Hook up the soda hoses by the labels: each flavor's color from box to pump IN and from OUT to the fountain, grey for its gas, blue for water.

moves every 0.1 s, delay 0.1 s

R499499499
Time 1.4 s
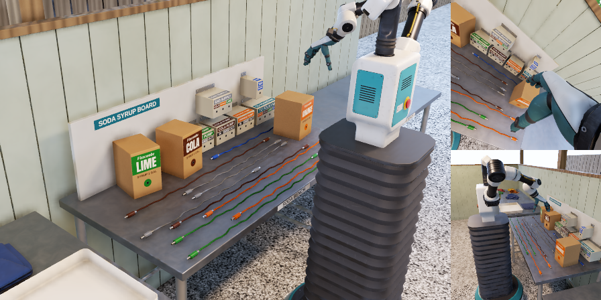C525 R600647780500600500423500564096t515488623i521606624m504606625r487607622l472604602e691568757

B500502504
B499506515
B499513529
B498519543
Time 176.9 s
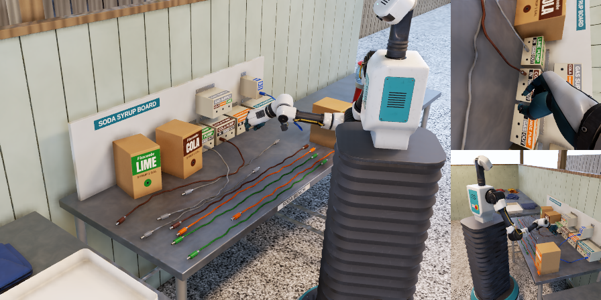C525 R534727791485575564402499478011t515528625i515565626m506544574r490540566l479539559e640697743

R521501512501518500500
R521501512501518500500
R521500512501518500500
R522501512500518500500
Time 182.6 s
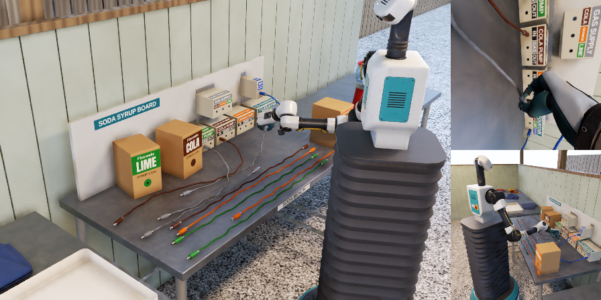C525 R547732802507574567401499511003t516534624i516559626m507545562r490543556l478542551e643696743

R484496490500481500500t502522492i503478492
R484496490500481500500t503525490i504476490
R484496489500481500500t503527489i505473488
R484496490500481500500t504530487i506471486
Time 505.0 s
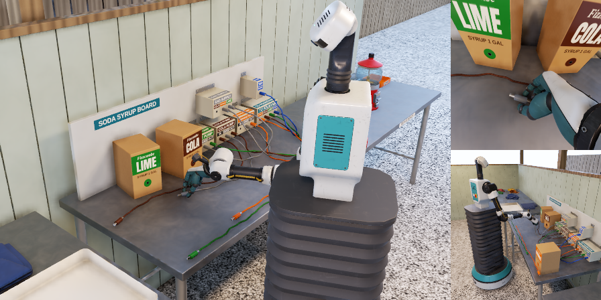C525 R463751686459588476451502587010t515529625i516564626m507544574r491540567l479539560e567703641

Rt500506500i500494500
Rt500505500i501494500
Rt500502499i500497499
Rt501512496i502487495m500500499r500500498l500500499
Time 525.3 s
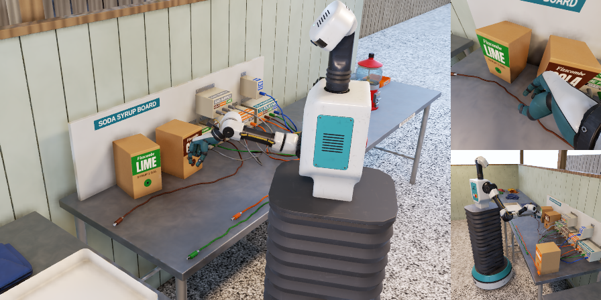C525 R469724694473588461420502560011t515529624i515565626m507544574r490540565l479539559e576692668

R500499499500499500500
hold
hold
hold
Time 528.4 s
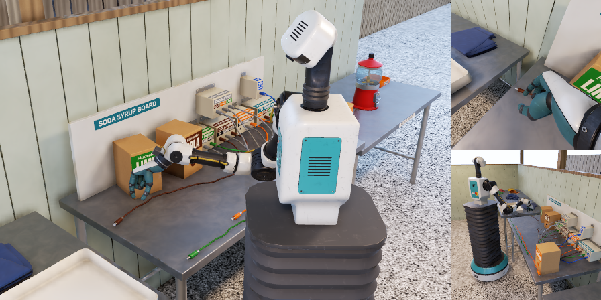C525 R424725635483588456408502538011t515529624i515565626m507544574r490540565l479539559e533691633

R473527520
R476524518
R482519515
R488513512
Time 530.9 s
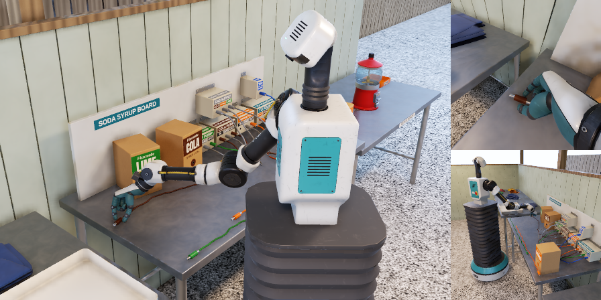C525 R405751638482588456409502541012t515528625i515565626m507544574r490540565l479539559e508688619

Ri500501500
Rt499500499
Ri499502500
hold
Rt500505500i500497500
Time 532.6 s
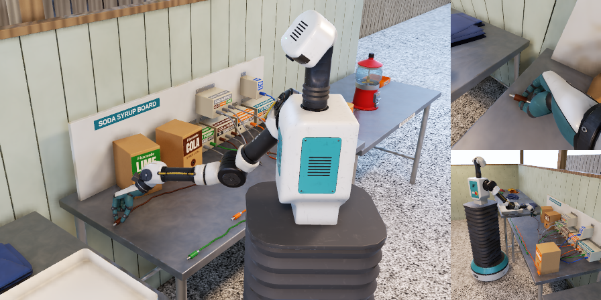C525 R405751638482588456409502541002t516535624i516559625m507544570r491540561l479539556e508688619

Rm500500497r500500497l500500498
Rm500500497l500500498
R503499498m500500497r499501497l500500498
R508486494500501499500
R514471490500503500500m500500497l500501499
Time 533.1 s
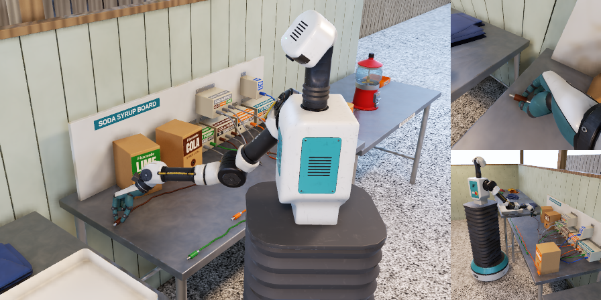C525 R405751638482588456409502541002t516535624i516559625m507544566r490540558l479540553e508688619

R520463485501507501500t502524490i504476489r500501499l500501499
R526464480501512501500t502526489i505474488m500501498
R531466477500515501500t503528488i505472487r500501499l500501499
R535468477500517501500t505527488i503472486r500501499
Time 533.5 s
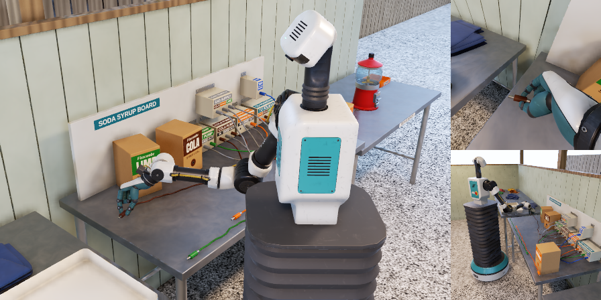C525 R414736631476589460415501553002t513536624i518559625m507545563r490541557l478541552e528698617

R538470481500517501500
R541470486500517500500
R542471494500517500500
R543473502500517500500
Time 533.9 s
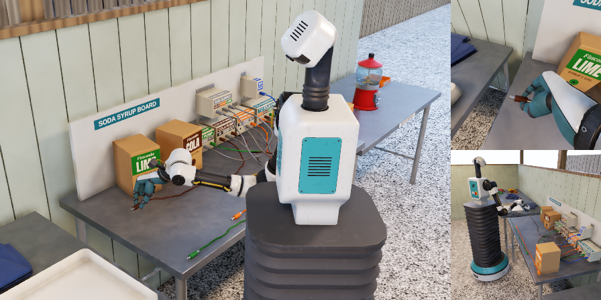C525 R428725625467588467429500570002t513535624i516559625m507545563r490542556l478541551e540702613

R541477511500517500500
R535481520500517499500
R528485527500518499500
R521489532500519499500t507528488i505473487r499501500
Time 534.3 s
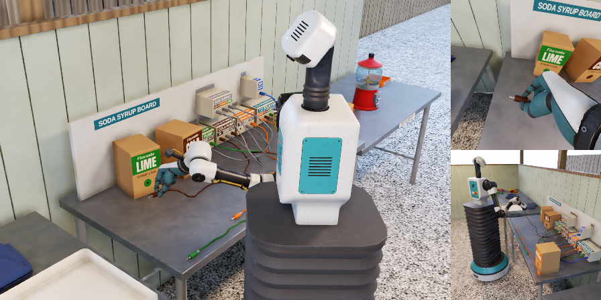C525 R445716630459588476449500586002t513535624i516559625m507545563r490542556l478541551e553701617

R514493534500519500500
R510495535500519500500t506524490i504476489
R509496535500519499500t505516494i502483493m500500499r500501499
R509495535500519499500t504512496i500487495
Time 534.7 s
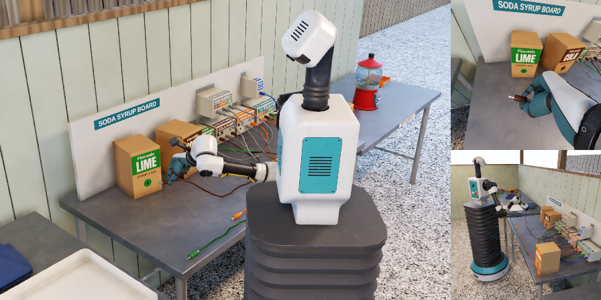C525 R453712647454588489478500598002t515535624i518559625m507545563r489543556l478541551e557693633

R509496535501519500500
R510498535501519500500i501488496
R512502535500518499500m500500501
R514505538500517499500
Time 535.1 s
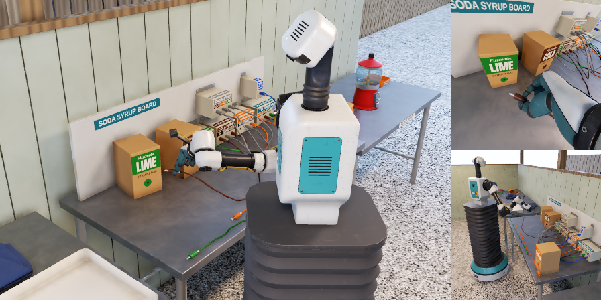C525 R457712663453588503506500600003t517535624i516560625m507545562r490543555l478542551e557686643

R516508539500515500500
R518512541501514500500
R519515540501512500500t500512496
R520516540500512500500
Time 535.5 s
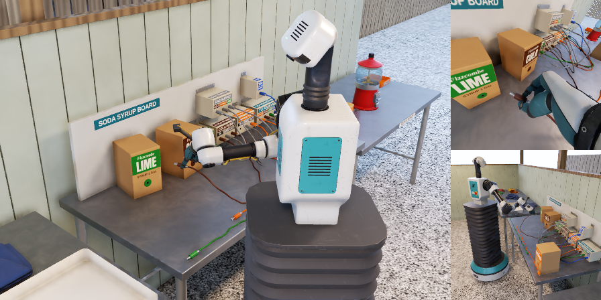C525 R464717681455588513528500596003t517535624i516560625m507545563r490543555l478542551e560673654

R519516539500512500500
R519516540500512499500i502487495
R519517539500512499500t499512496
R519517540500512500500t500515495i503484494
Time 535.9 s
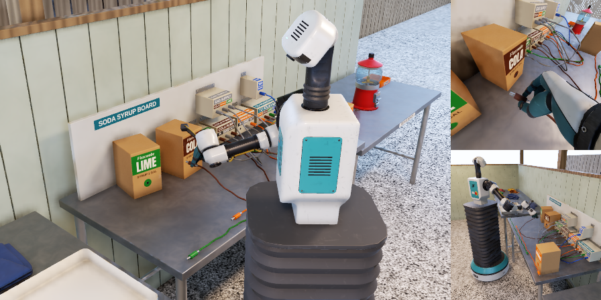C525 R472724696457588519542500591003t517535624i516560625m507545563r490543555l478542551e561667659

R516518539500511500500t500518494i503481493
R512518537501509500500t501521492i504478491
R506519530501507500500t501524490i504476489
R501516521t501526489i505473488
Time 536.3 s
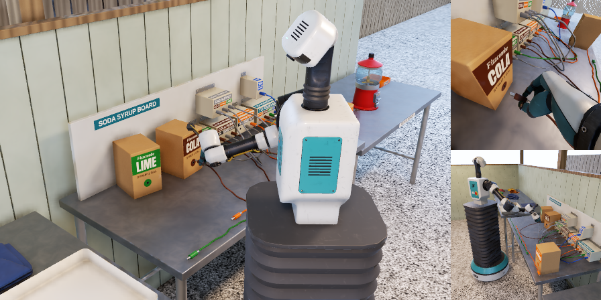C525 R479732714461588526556500583002t517535624i516560625m507545563r490543555l478542551e559670657

R497512514t501528488i504472487
R496509509t503527488
R497505504t505524490i503476489
Rt505517494i502483493m500500499
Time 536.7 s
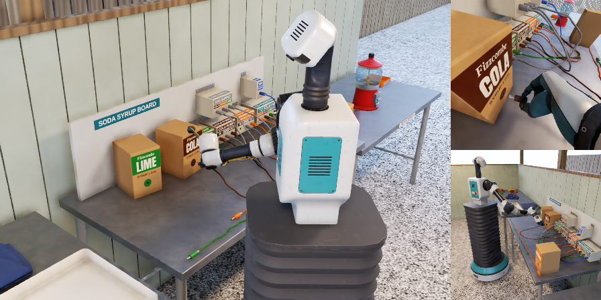C525 R478739722462588527558500581002t514535624i517559625m507545563r490543555l478542551e552677652

R499498499t504512496i501488496
hold
Rt501513496
Rm499500501
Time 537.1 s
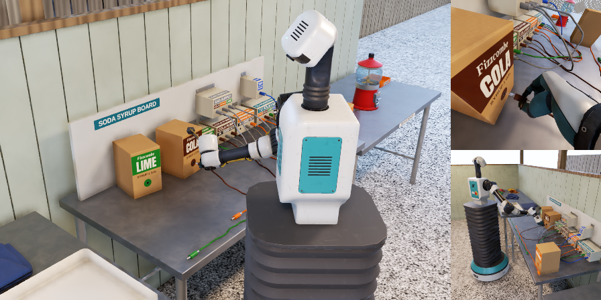C525 R478739722462588527558500581003t517535624i516560625m507545562r490543555l478542551e552678652

hold
R499498499
hold
hold
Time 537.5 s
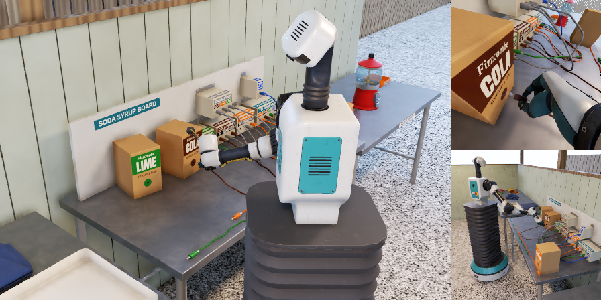C525 R478739722462588527558500581003t516534624i516560625m506545563r490543555l478542551e552678652

hold
R497498499497498496500
R494498500495497493500
R493498501
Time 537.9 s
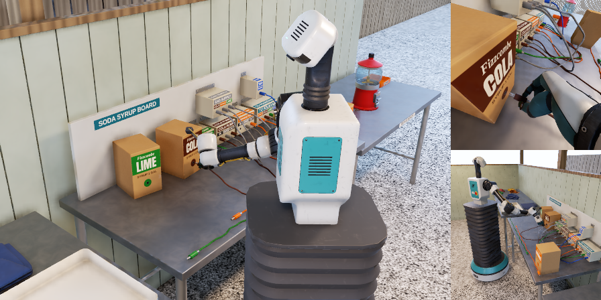C525 R477739722464590524557500582003t516534624i516560625m506545563r490543555l478542551e551678652

R496499501499500498500
R497498501
R498497501
R498498500
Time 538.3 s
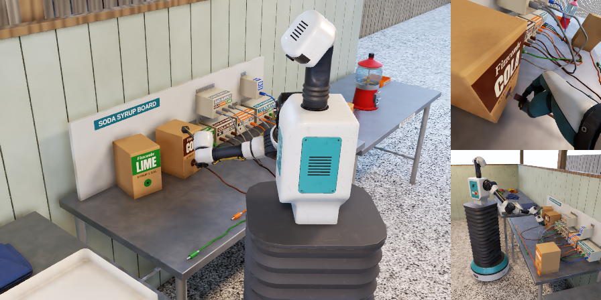C525 R475739723467592522556500583003t516534624i516560625m506545563r490543555l478542551e546679651

R498498500
R498498501t499513496
hold
R499498499
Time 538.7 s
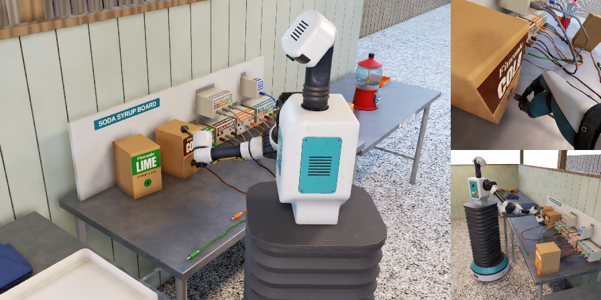C525 R475739724467592522556500583003t515535624i516560625m506545563r490543555l478542551e545679650

hold
hold
hold
R499498500500501500500
R498498501500502500500t500511496
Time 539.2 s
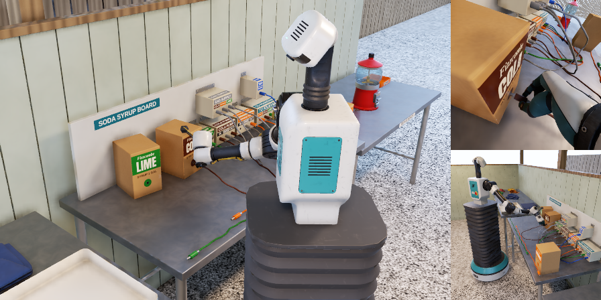C525 R474739724467592522556500583003t515535624i516560625m506545563r490543555l478542551e544679650

R498498501500503500500i502488496
R497498500500504500500t501512496i502487495
R495498500500504500500t502514495i502485494
R494498501500503500500t503517494i503483493
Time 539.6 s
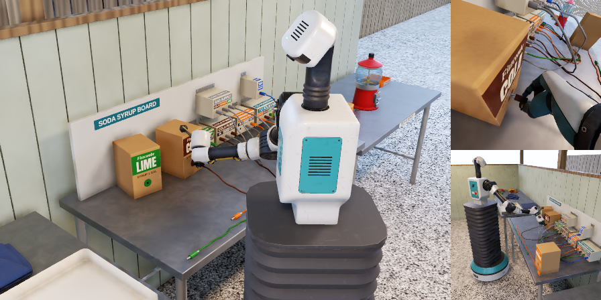C525 R474739725468592524561500580003t514535624i516560625m506545563r490543555l478542551e540680648

R494498501t504519493i504481492
R494498502501501500500t505521492i504479491
Rt506522491i504476490
R494497500
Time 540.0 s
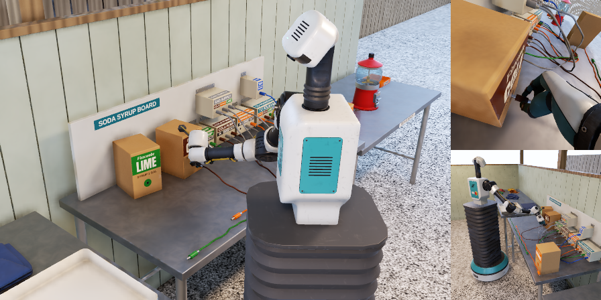C525 R473739725470592525563500578002t512536623i517560625m506545563r490543555l478542551e537681647

hold
Rt508521492
R494498500
R493498501500500501500
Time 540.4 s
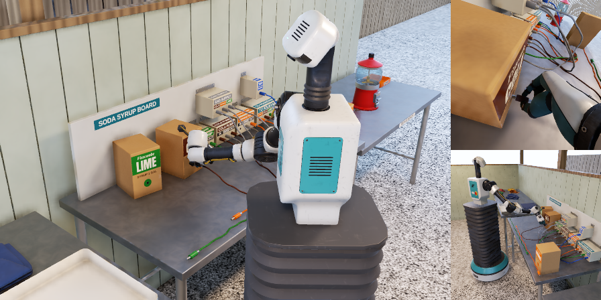C525 R473739725470592525563500577001t512536623i517560625m506545563r490543555l478542551e537681647

R491497501500501501500
hold
hold
hold
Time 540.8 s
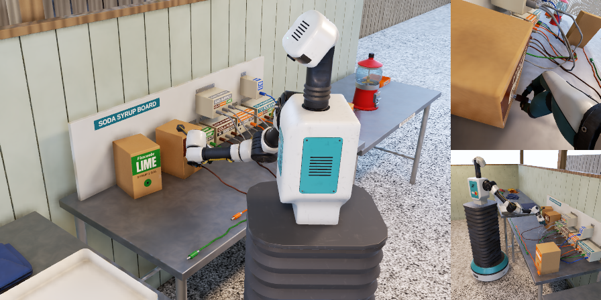C525 R472739725470592525565500576001t513536623i517560625m506545563r490543555l478542551e535681647

R498499500t509521492i503476490
R501500499
R501500499
hold
